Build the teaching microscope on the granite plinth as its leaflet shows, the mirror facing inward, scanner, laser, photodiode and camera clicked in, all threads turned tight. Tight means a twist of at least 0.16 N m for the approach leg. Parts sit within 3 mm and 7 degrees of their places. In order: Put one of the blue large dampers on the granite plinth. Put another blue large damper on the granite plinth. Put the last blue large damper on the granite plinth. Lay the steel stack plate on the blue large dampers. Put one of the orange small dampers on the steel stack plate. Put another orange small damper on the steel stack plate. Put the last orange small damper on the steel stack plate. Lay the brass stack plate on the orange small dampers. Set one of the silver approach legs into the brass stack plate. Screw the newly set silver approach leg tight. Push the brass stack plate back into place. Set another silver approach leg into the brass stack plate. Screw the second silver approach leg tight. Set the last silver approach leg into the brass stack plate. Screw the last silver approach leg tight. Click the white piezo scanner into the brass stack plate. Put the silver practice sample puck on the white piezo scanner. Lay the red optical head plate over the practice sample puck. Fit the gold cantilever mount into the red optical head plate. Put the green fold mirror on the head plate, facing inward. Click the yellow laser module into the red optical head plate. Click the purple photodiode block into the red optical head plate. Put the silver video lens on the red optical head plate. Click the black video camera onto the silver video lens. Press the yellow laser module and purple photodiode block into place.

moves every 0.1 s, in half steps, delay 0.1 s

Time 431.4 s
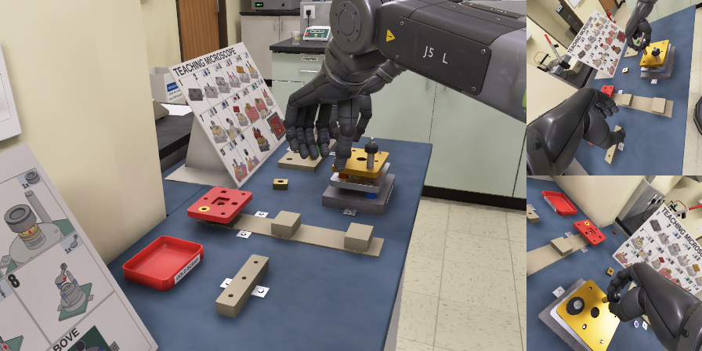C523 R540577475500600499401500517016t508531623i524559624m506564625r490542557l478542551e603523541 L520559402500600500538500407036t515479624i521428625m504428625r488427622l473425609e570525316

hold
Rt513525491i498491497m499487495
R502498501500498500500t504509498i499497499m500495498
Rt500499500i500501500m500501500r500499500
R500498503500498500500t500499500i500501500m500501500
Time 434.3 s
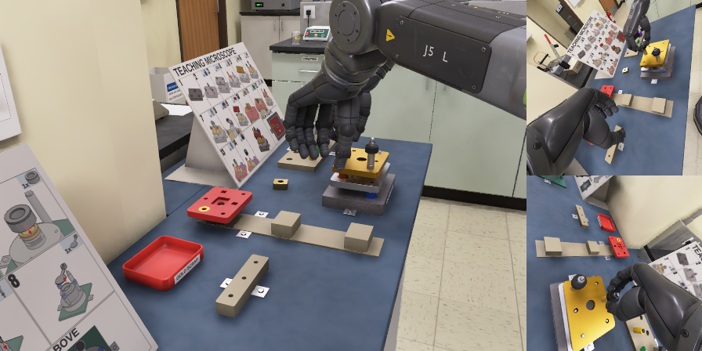C523 R540578475500600500406500467017t513530624i524560625m506564625r490540561l479540555e610526548 L520559402500600500538500407036t515479624i521428625m504428625r488427622l473425609e570524316

R502496501500530500500t507531487i497487495m499485493l500500498
R502498501500532500500t508533486i497486494m499484492r500501497l500501498
R502498501500532500500t510532486m499483492
R500496503502530501500i497487495l500501499
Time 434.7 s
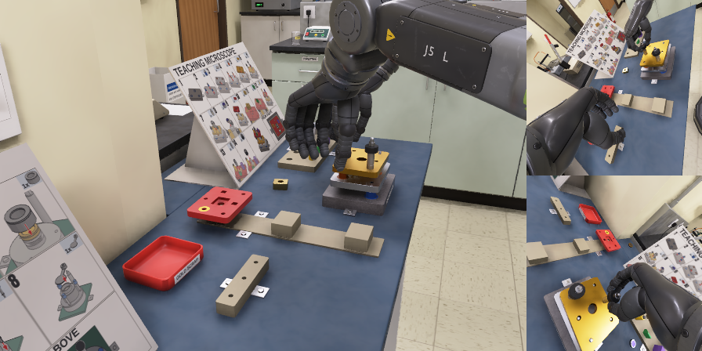C523 R540578475500600499401500489016t509531624i524558624m506564625r490541558l479540552e607524546 L520559402500600500538500407036t515479624i521428625m504428625r488427622l473425609e570524316

R502496501502518501500t513532486r499501499l500501499
R502496501500508500500
Rt515532486m498482492r499501499
hold
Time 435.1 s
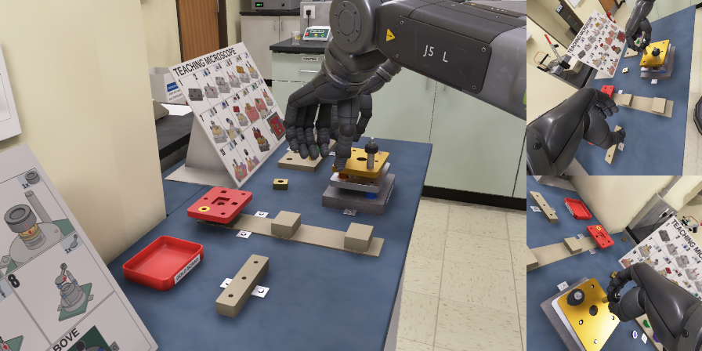C523 R540578475500600500400500500016t508531623i524558625m508565625r490542557l478542551e605523544 L520559402500600500538500407036t515479624i521428625m504428625r488427622l473425609e570524316

Rt513525491i497490496m498486494r500501499
R502498501500498500500t504509498i499497499m499495498r501500500
R502498501500496500500t500499500i500501500m501500500r500499500
Rt500499500m501501500
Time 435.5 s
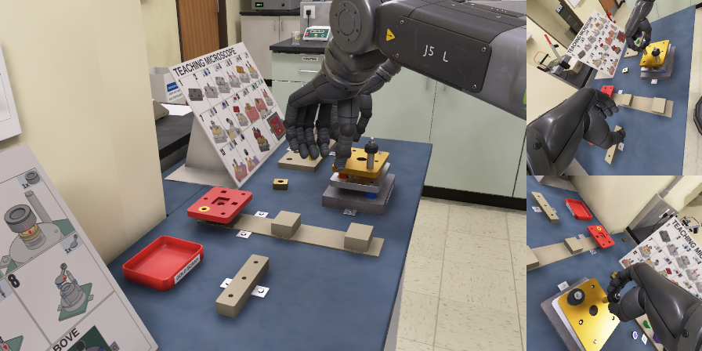C523 R540578475500600500400500498017t508530624i524558625m507565625r490542556l478542551e605523544 L520559402500600500538500407036t515479624i521428625m504428625r488427622l473425609e570524316

R502498504500496500500t501499500i500502500m501502500r499500500
R503498503500476500500t501499500i500502500m500503500
R503498503500452500500t502495500i500507500m500506500r500500502l500499501e521504518
R505498504500440500500t504495500i500509500m499504500r500499504
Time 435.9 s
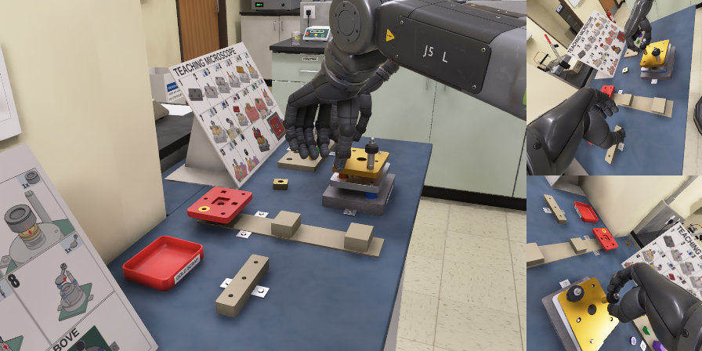C523 R540578475500600500401500486023t508527624i524562625m508568625r490541556l478542551e607524545 L520559402500600500538500407036t515479624i521428625m504428625r488427622l473425609e570524316

R503496503500442500500t505497500i499507500m499501500l501498505
R502498501499464502500t505500500r500499506l500499504
Rl501498504
Rr500500504l501499503
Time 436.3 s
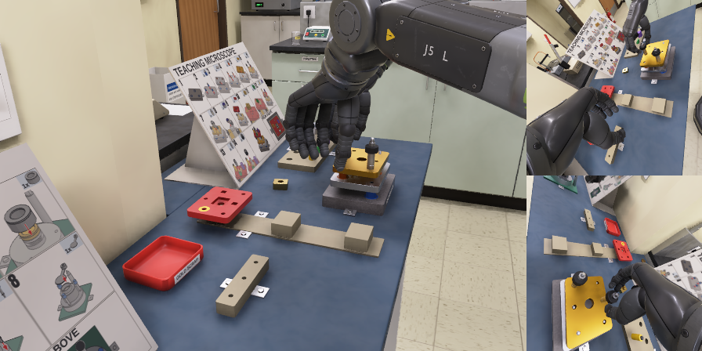C523 R540577475500600500411500454031t514524624i524569625m507570625r490540562l478540555e610526549 L520559402500600500538500407036t515479624i521428625m504428625r488427622l473425609e570524316

R504498501500500500500
R504498501r500500502l500500502
Rt501501500i500499500m499497500l500501502
R504498501500502500500t501504500i500497500m499495500r500500501
R504498501500504500500
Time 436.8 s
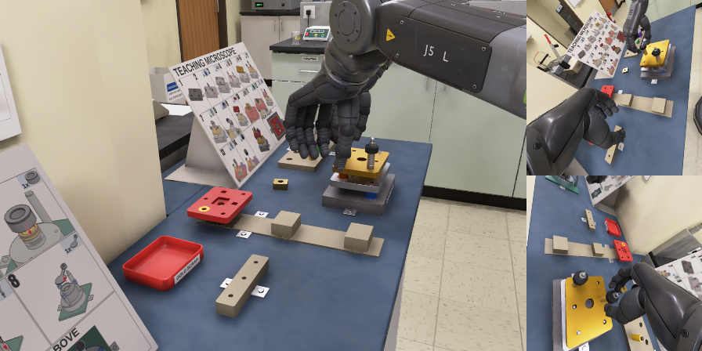C523 R540577475500600500411500454029t515524624i523569625m506568625r490540566l479539559e610526549 L520559402500600500538500407036t515479624i521428625m504428625r488427622l473425609e570524316

R504498501500504500500i500497500m500495500
Rt500503500i500497500m500495500
Ri500497501m501500500
Rt500498500i500497500
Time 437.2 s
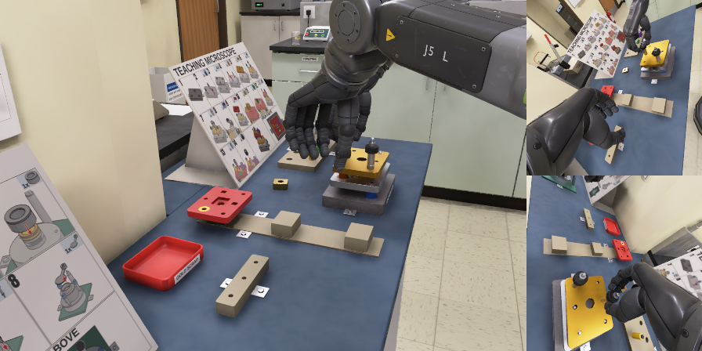C523 R540577475500600500410500456022t515528624i523565625m506564626r490540566l479539559e611526549 L520559402500600500538500407036t515479624i521428625m504428625r488427622l473425609e570524316

Ri500496500m500501499
Rt499500500i500499499m500498499
Rt501512497i499494498m499493497r500500499l500500499
R502498501500502500500t502524493i498489496m499488496r500500497l500500497
R502498501500512500500t503528490i498486495m499486494
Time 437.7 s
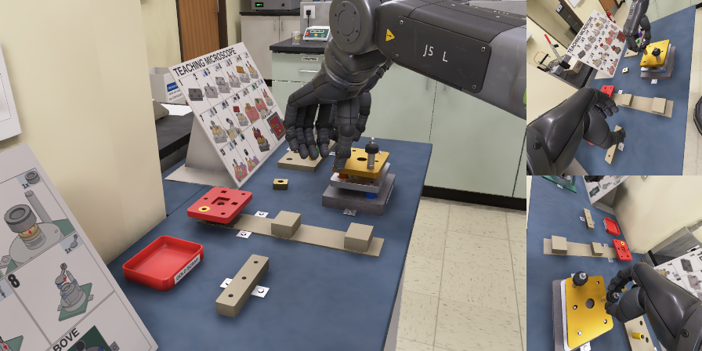C523 R540578475500600500410500456020t515529624i524563625m506564625r490540566l479539559e610526549 L520559402500600500538500407036t515479624i521428625m504428625r488427622l473425609e570524316

R502496501500524500500r500500497l501501497
R502496501500530500500m500486494r500500497l501501498
R502496501500532500500t504527490i498487496m499485494l501501498
R502496501500532500500t506531487i498487495m499483493r500500497l500500498
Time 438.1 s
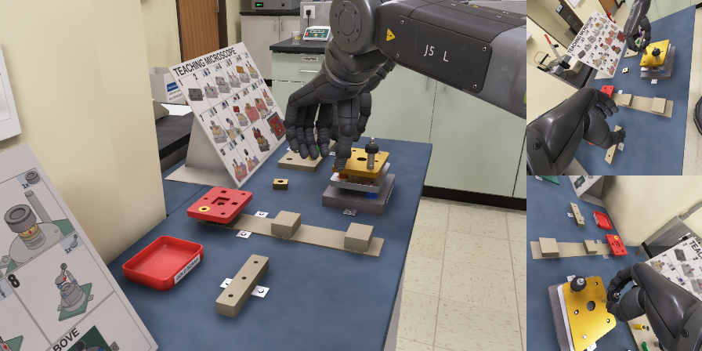C523 R540578475500600500404500472017t513530624i524560624m507564625r490540562l479540555e609525548 L520559402500600500538500407036t515479624i521428625m504428625r488427622l473425609e570524316

R502496501502532501500l500500498
R503498503502530501500t509531487r500501497l500500498e488484487
R502498504500528500500i497489496m499482492l500501498
R502496501500518500500
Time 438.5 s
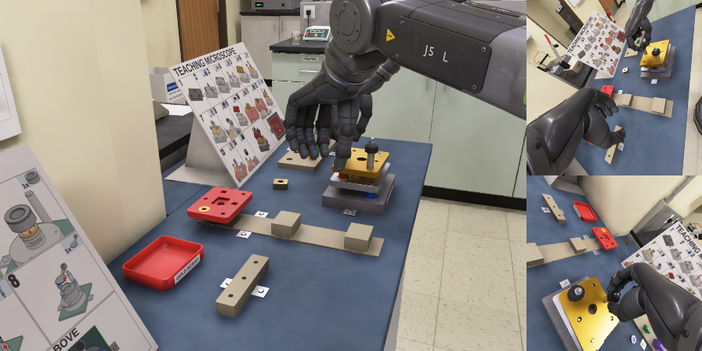C523 R540578475500600500400500494016t510531623i525559624m506564625r490540559l479541553e607523545 L520559402500600500538500407036t515479624i521428625m504428625r488427622l473425609e570524316

R502496501500508500500t512530488r500501498l500501498
Rt514530487i497488495
hold
R503498503500502500500t514531487r500502499
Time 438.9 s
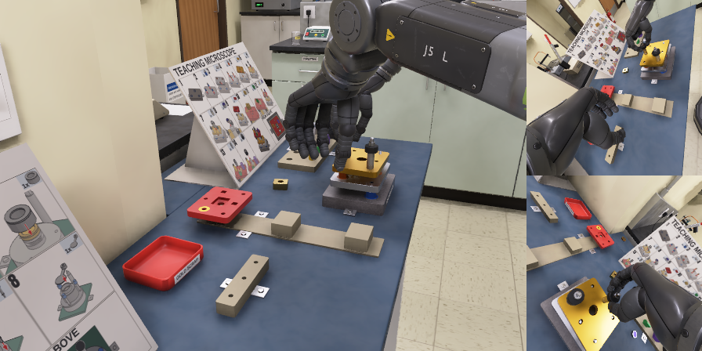C523 R540577475500600500400500500016t509531623i524559624m507564625r490541557l478542551e606522544 L520559402500600500538500407036t515479624i521428625m504428625r488427622l473425609e570524316

R502498501500510500500
R502498501500518500500t515531487
R502498501500522500500
R502498501500524500500
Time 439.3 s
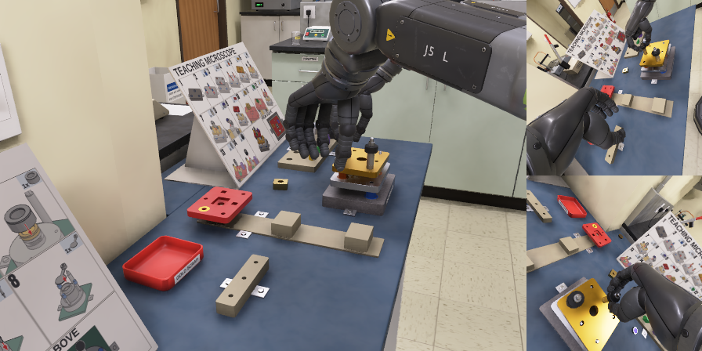C523 R540578475500600500400500507016t509531623i524559624m507564625r490543556l478542551e605522543 L520559402500600500538500407036t515479624i521428625m504428625r488427622l473425609e570525316

R502498501500524500500t517531486m499482491
R502498501500522500500
R503498500500516500500
Rt518531486m498481491
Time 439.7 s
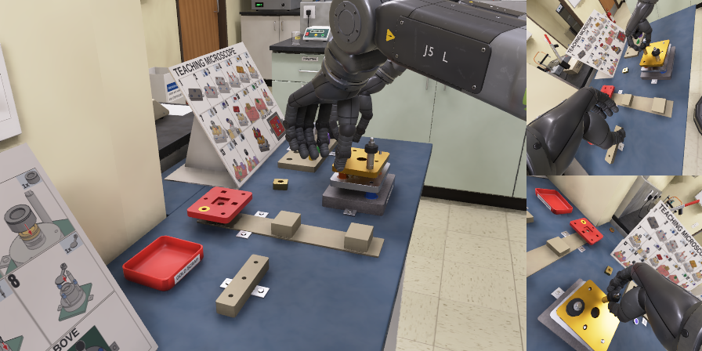C523 R540578475500600500403500523016t509531623i524559624m508564625r490543556l478542551e602521540 L520559402500600500538500407036t515479624i521428625m504428625r488427622l473425609e570525316

hold
Rt519531486i497487495
hold
Rt520532486
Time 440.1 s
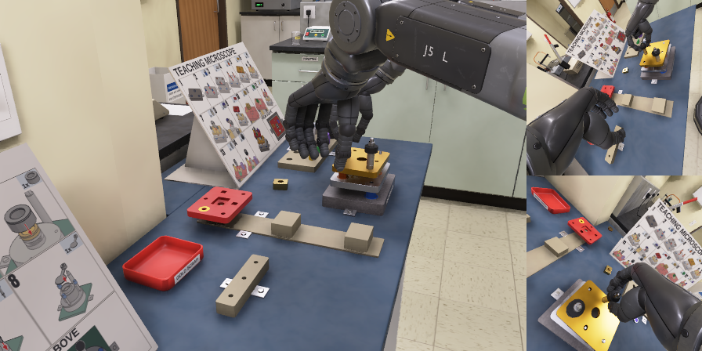C523 R540578475500600500403500524016t510531623i525559624m507564625r490543556l478542551e602521540 L520559402500600500538500407036t515479624i521428625m504428625r488427622l473425609e570525316

hold
R500496500
hold
R500496500500502500500
hold
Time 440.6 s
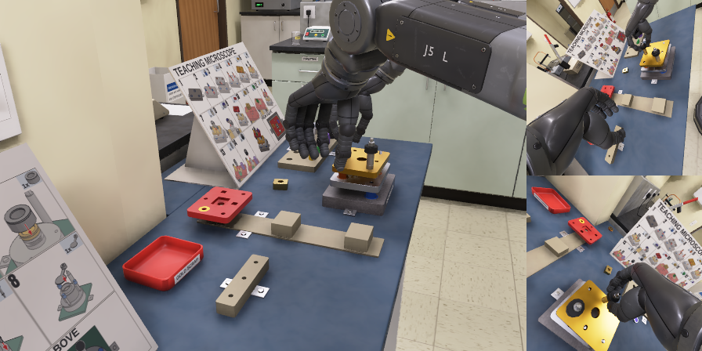C523 R540577475500600500403500523016t511531623i525559624m507564625r490543556l478542551e601521540 L520559402500600500538500407036t515479624i521428625m504428625r488427622l473425609e570525316

hold
R502498501500500500500t511517495i498493498m498490496
R502498501500498500500t499500500i500499500m500499500
Rt500499500i500501500m500501500
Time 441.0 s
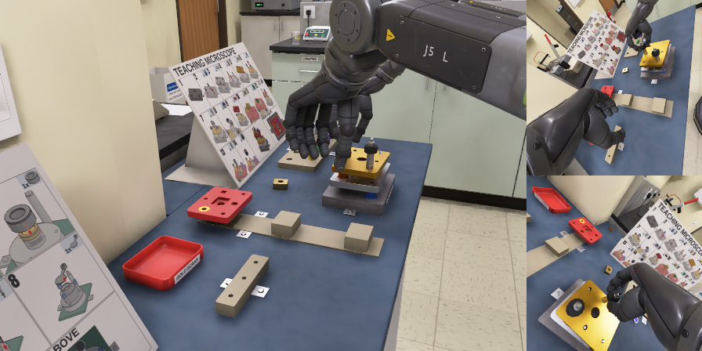C523 R540577475500600500403500523016t511530624i525559624m507564625r490543556l478542551e601521540 L520559402500600500538500407036t515479624i521428625m504428625r488427622l473425609e570525316

Rt500499500i500502500m501502500
Rt501499500i500503500m500502500
Rt501498500i500503500m500503500
Rt503492500i500510500m500508500r500498504l500499503
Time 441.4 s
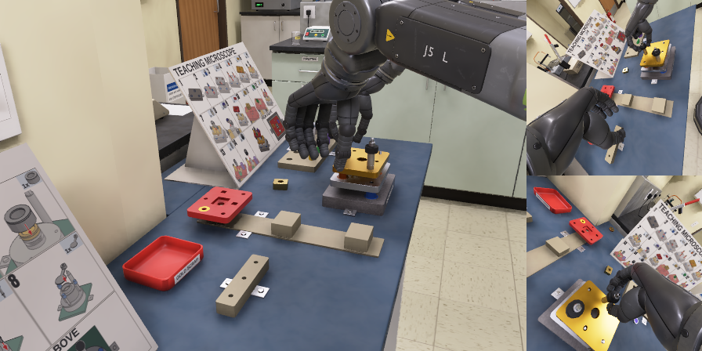C523 R540577475500600500403500522021t510528624i525561625m507567625r490543556l478542551e602521540 L520559402500600500538500407036t515479624i521428625m504428625r488427622l473425609e570525316

Rt504490500i499512501m500508500r500499504
Rt503493501m499505500r500498507l501498506
R503494503t502497500l500499504
R502476507500498500500t501500500r500500504l500500503
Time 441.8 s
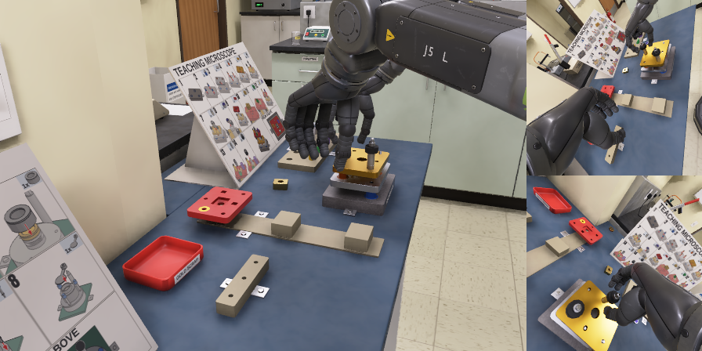C523 R540577475500600500403500522040t514519624i524573625m507574625r490541560l478540554e602521540 L520559402500600500538500407036t515479624i521428625m504428625r488427622l473425609e570525316

R499460520500494500500r500500502l500500502e519478511 Le500502500
R491468553500486500500r500500502e539490534
R482490585500478500500e556514554
R477510602499474502500l500500501e561532558
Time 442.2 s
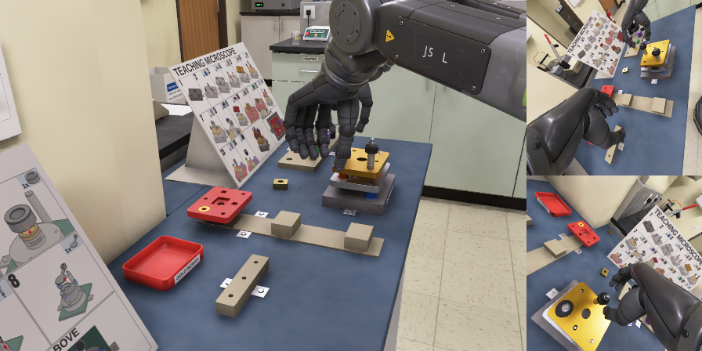C523 R538572480500600500401500517040t515519624i524574626m506574626r490541564l478540558e606519543 L520559402500600500538500407036t515479624i521428625m504428625r488427622l473425609e570525316

R476522607499474502500r500499501e557534550 Le500500500
R476526607500474500500
R477524602500472500500l501500501
R478530601500472500500l501499501
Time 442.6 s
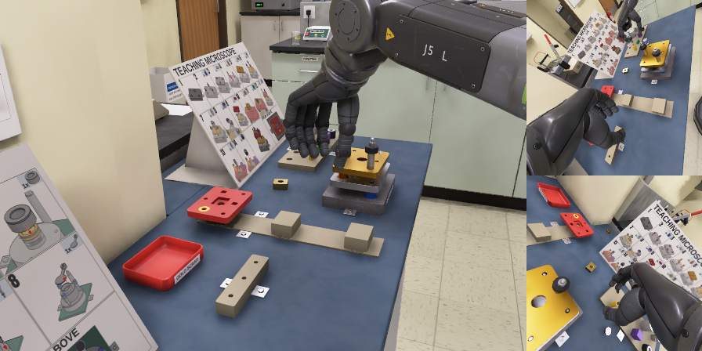C523 R533576502500600500400500498040t515519624i524574626m506574626r490540566l478540559e618525554 L520559402500600500538500407036t515479624i521428625m504428625r488427622l473425609e570524316

R477526602500474503500
R477526605500474503500
R477526602502474501500
R479522591502476501500
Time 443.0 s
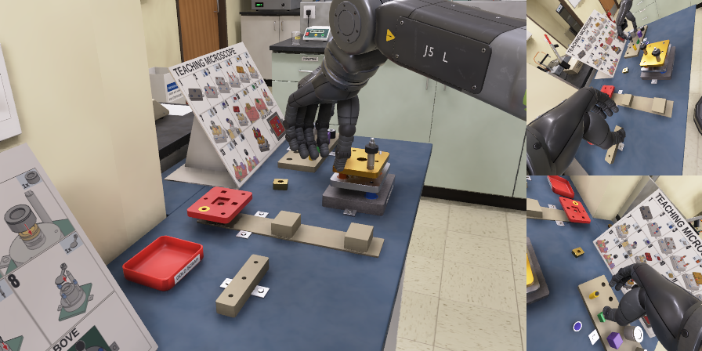C523 R527582524500600499402500478040t515519624i524574626m506574626r490540566l479539560e624533558 L520559402500600500538500407036t515479624i521428625m504428625r488427622l473425609e570525316

R484520573502478501500e493518496
R490514555502484501500
R493506536502492501500
R498502517500496500500
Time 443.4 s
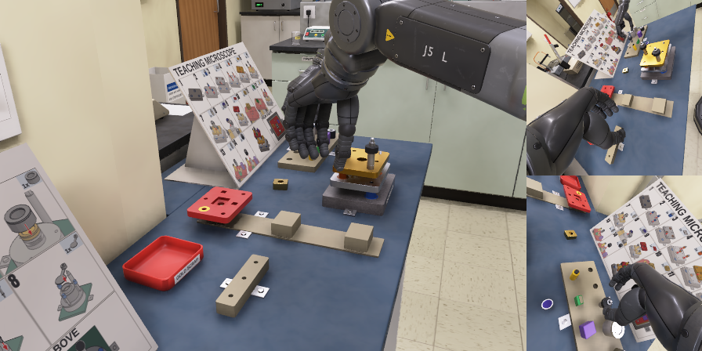C523 R523587540500600500407500464040t515519624i524574626m506574626r490540566l479539560e622538558 L520559402500600500538500407036t515479624i521428625m504428625r488427622l473425609e570525316

hold
hold
hold
R501512498
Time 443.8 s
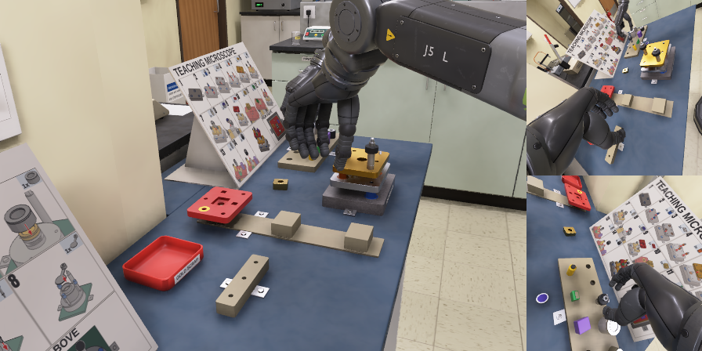C523 R522587542500600499407500462040t515519624i524574626m506574626r490540566l479539560e621539557 L520559402500600500538500407036t515479624i521428625m504428625r488427622l473425609e570525316

R501526498
R500534500
R502532501502500501500
R503528500
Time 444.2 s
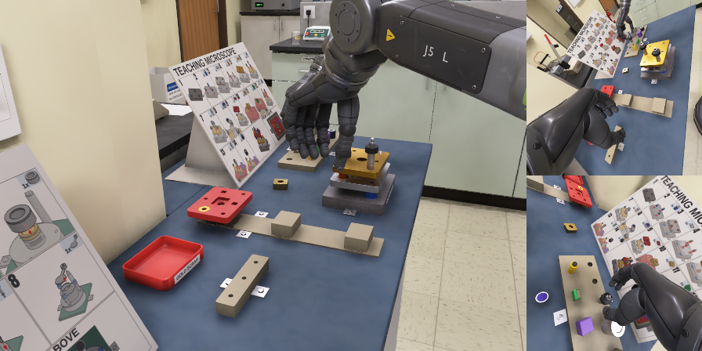C523 R522592542500600500407500462040t515519624i524574626m506574626r490540566l479539560e621541557 L520559402500600500538500407036t515479624i521428625m504428625r488427622l473425609e570525316

R503520500
R503510500
hold
hold
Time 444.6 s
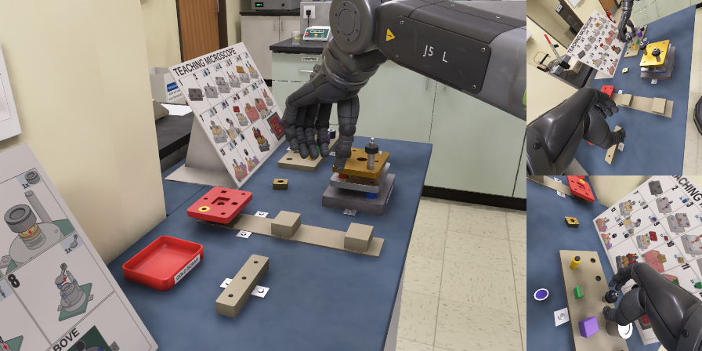C523 R522597542500600500407500462040t515519624i524574626m506574626r490540566l479539560e621543557 L520559402500600500538500407036t515479624i521428625m504428625r488427622l473425609e570525316

hold
Rt500505501i500494500m500495500
R502500501
Rt500505500i500494500m500495500
Rt500506500i500493500m500494500
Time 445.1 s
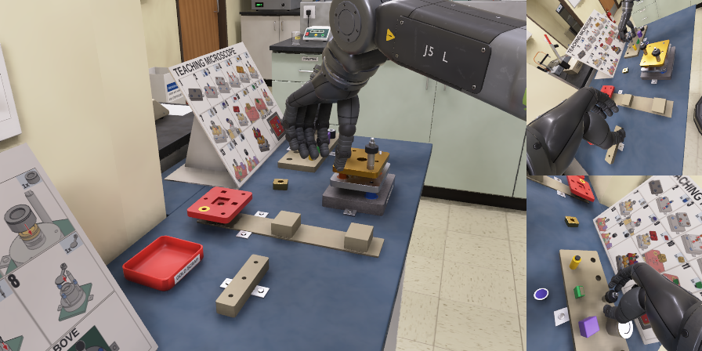C523 R522597542500600500407500462032t515523625i524569626m506570626r490540566l479539560e621543557 L520559402500600500538500407036t515479624i521428625m504428625r488427622l473425609e570525316

Rt500506500i500494500m500495500
Rt500505500i500493500m500494500
Rt500506500i499493500m500494500
Rt500501500i499498500m500494500
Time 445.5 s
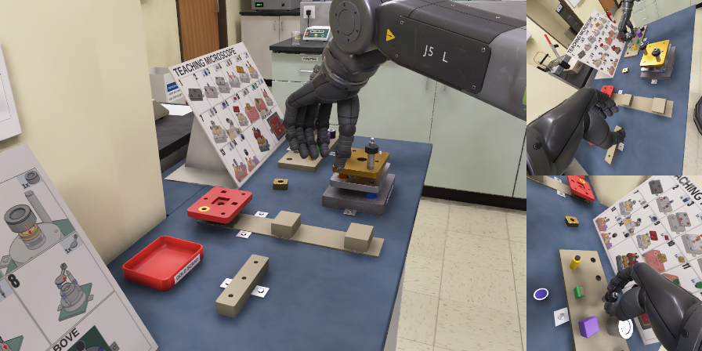C523 R522597542500600500407500462021t515528625i524563626m506564626r490540566l479539560e621543557 L520559402500600500538500407036t515479624i521428625m504428625r488427622l473425609e570525316

Rt500503499i499496499m500499499
R503496500t501508497i499495498m500498498l500500499
R503486500t501514496i499493498m500497498r500500497l500500497
R504472498500498500500l501500497
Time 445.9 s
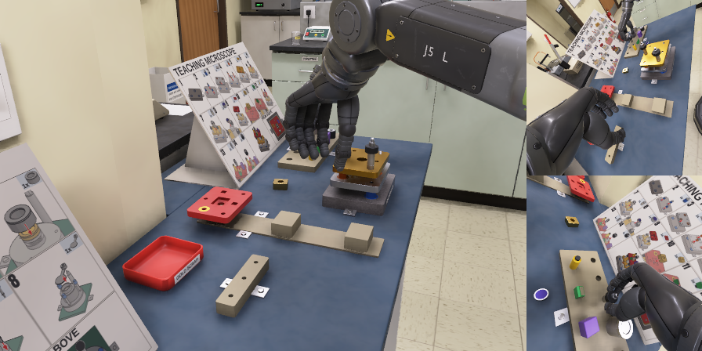C523 R522597542500600500407500462019t515528625i524561626m506562625r490540566l479539559e621543557 L520559402500600500538500407036t515479624i521428625m504428625r488427622l473425609e570525316

R508454488500492500500i499493498m500495498r500500497
R517444472500480500500t502512497r500500497l501501497
R532446448500464500500t502513497i499492497e507478504
R543458429500452500500r500500497
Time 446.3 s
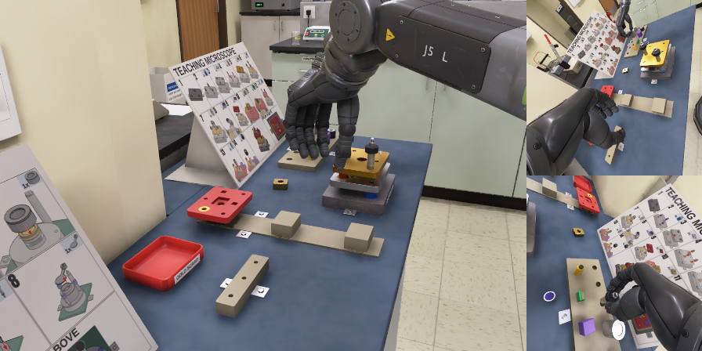C523 R525588538500600500412500453018t514529624i524561626m506563625r491540562l479539556e622540558 L520559402500600500538500407036t515479624i521428625m504428625r488427622l473425609e570525316

R548466417500446500500r500500497l500500498
R551472414498442499500l500500498
R551476414498442499500
R551478412498442499500t503513497r499501498l500501498e485496492
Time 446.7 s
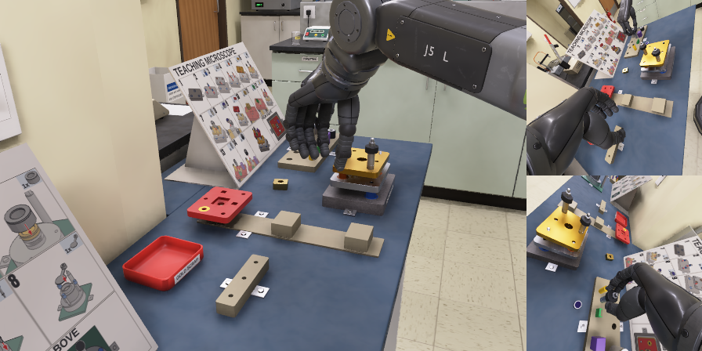C523 R535581521499600500437500422018t514529624i525561626m507562625r491540559l479540553e623539558 L520559402500600500538500407036t515479624i521428625m504428625r488427622l473425609e570525316

R552478410498440499500e478492489
R551474412498440499500
R551474414500442500500
R549476413500442500500r500502499l500501499
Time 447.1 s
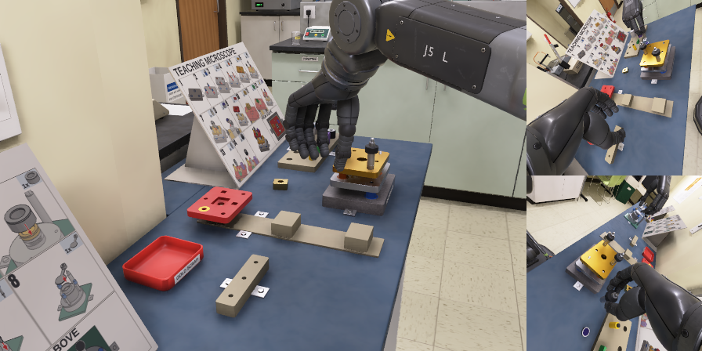C523 R545576502500600500476500403018t515529625i525561626m507562625r490540557l479541552e619538556 L520559402500600500538500407036t515479624i521428625m504428625r488427622l473425609e570525316

R550478416498444499500
R547480422498448499500e461492474
R538486438498458499500
R530494454500470500500
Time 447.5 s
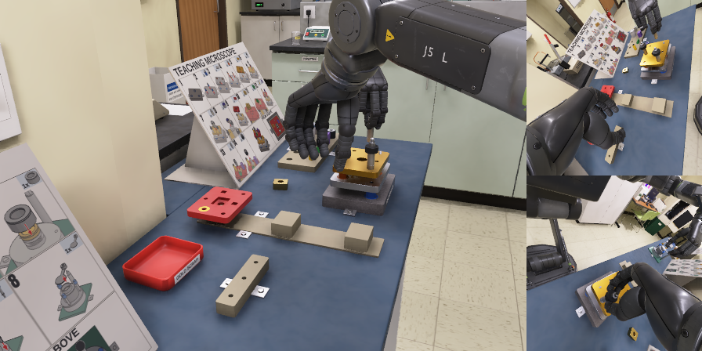C523 R555572485499600500515500401018t515529625i525561626m507562625r490542556l478542551e612537551 L520559402500600500538500407036t515479624i521428625m504428625r488427622l473425609e570525316

R519504472500482500500
R512508486500490500500
R507506495498496499500
hold
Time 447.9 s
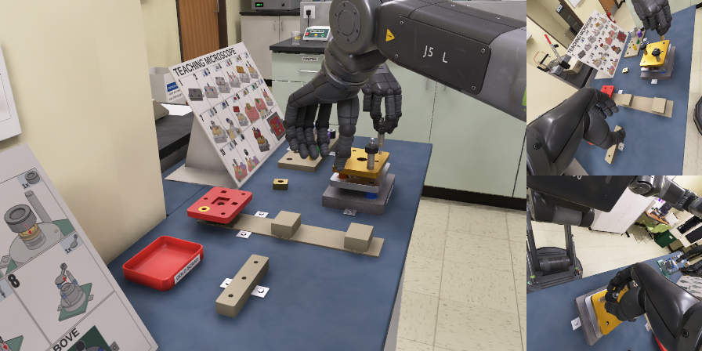C523 R558573479500600500528500404018t515529625i525561626m507562625r490542556l478542551e608537548 L520559402500600500538500407036t515479624i521428625m504428625r488427622l473425609e570525316

hold
hold
R503504500
R503510500
R502510501502500501500
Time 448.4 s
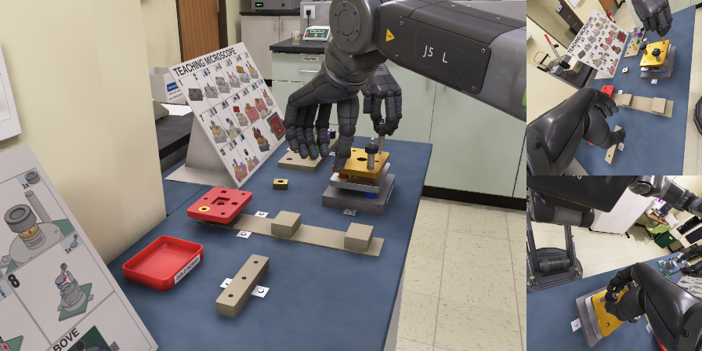C523 R558574479500600500528500404018t515529625i525561626m507562625r490542556l478542551e608538548 L520559402500600500538500407036t515479624i521428625m504428625r488427622l473425609e570525316

R502506501
R503504500
R503504500
hold
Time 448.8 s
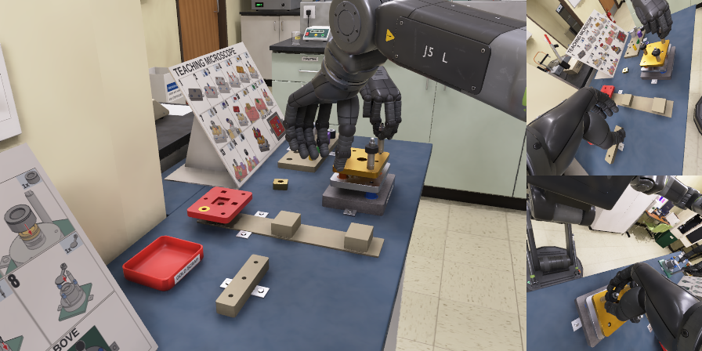C523 R558576479500600500528500404018t515529625i525561626m507562625r490542556l478542551e608539548 L520559402500600500538500407036t515479624i521428625m504428625r488427622l473425609e570525316

hold
R502498501500544500500t501515496i498491498m499494498r500501499e530492523
R502498504500586500500t502516496
R502498504499602502500t501516495i498490497e568474544
